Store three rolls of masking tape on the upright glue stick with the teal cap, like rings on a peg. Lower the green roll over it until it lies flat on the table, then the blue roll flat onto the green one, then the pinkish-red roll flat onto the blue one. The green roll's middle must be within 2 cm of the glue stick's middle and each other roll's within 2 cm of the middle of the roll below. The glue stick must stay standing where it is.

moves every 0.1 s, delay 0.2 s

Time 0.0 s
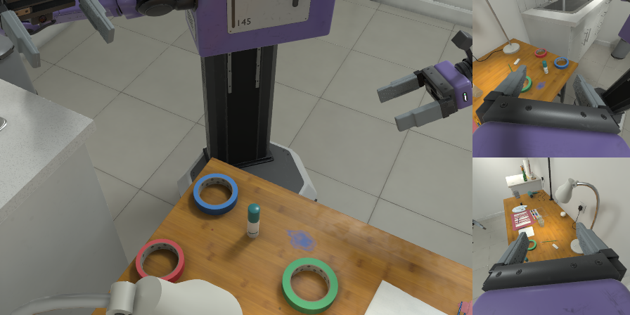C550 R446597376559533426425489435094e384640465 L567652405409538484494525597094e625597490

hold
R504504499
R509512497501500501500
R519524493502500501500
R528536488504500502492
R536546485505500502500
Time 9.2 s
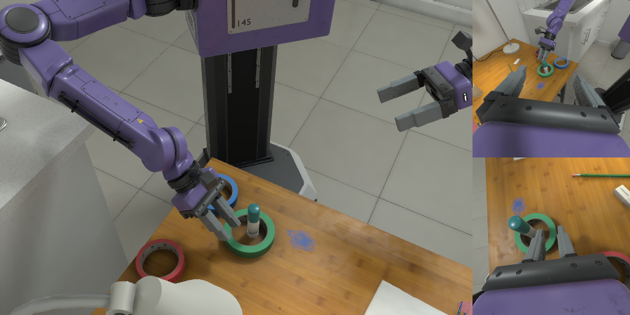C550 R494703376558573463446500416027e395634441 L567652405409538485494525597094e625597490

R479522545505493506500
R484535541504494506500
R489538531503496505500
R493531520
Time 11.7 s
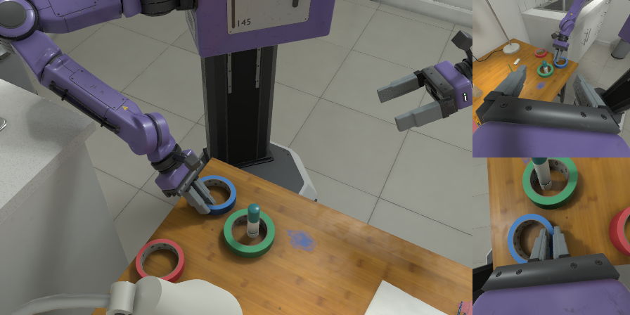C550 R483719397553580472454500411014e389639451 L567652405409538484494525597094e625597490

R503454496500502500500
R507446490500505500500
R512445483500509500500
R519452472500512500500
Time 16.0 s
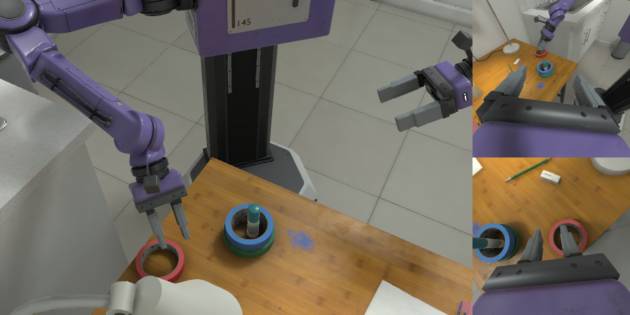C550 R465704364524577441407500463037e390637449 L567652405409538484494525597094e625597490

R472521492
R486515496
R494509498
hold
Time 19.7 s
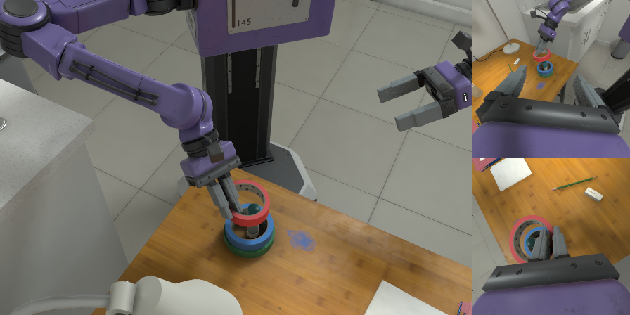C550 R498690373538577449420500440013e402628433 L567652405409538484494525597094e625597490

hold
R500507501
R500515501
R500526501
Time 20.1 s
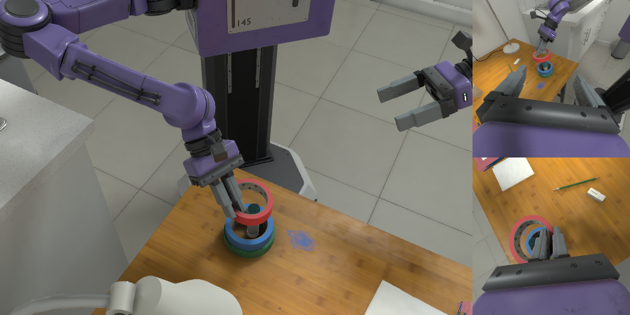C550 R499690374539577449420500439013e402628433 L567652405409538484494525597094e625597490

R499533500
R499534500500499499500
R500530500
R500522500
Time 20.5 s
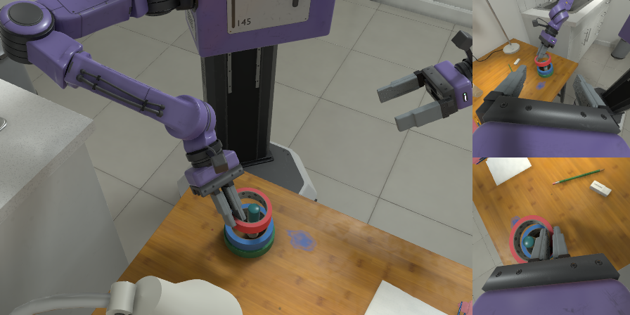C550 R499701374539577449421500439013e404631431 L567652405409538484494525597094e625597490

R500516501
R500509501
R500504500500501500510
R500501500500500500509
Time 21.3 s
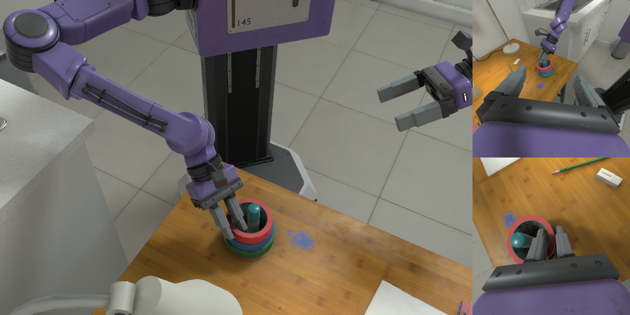C550 R499708374540576449421500439022e405634430 L567652405409538484494525597094e625597490

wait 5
R498492502
R497482504
R495466507
R494455509
R494447508
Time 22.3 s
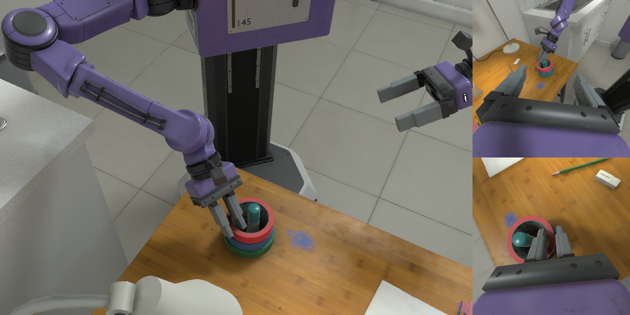C550 R498704374540576449421500439022e403632432 L567652405409538484494525597094e625597490

R495447507500500500538
R497456504
R498469503
R499483501
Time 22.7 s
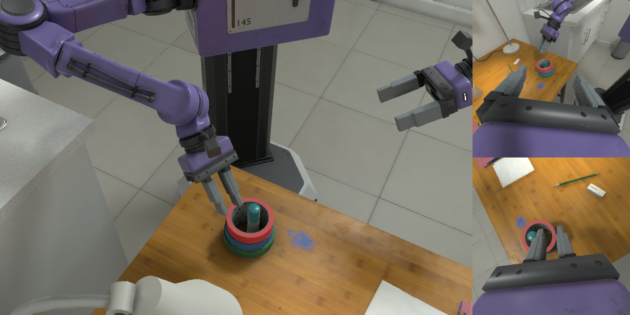C550 R496688377540576449421500439039e399629437 L567652405409538484494525597094e625597490

hold
hold
hold
hold
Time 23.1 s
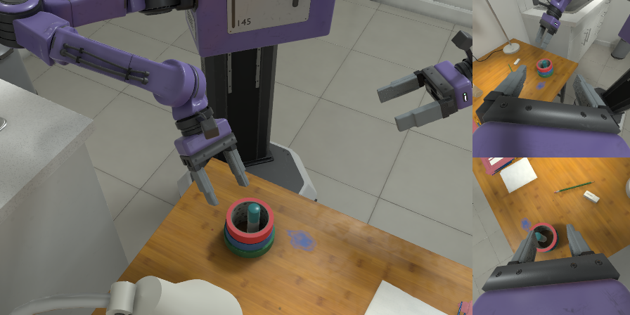C550 R496680378540576449421500439060e398627439 L567652405409538484494525597094e625597490

hold
hold
hold
hold
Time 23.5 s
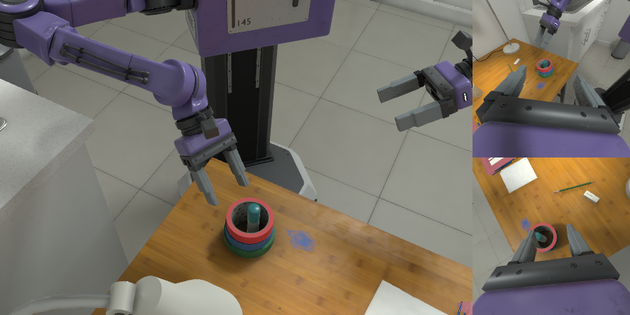C550 R496680378540576449421500439060e398627439 L567652405409538484494525597094e625597490

hold
hold
hold
hold
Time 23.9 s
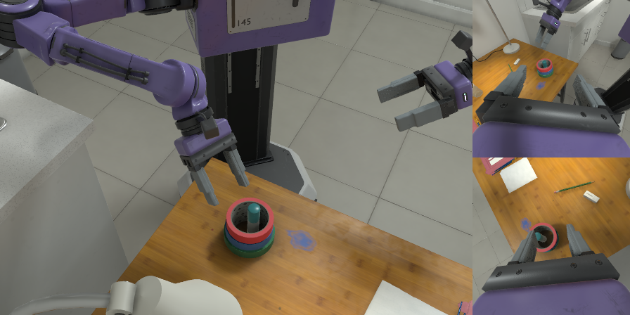C550 R496680378540576449421500439060e398627439 L567652405409538484494525597094e625597490

done
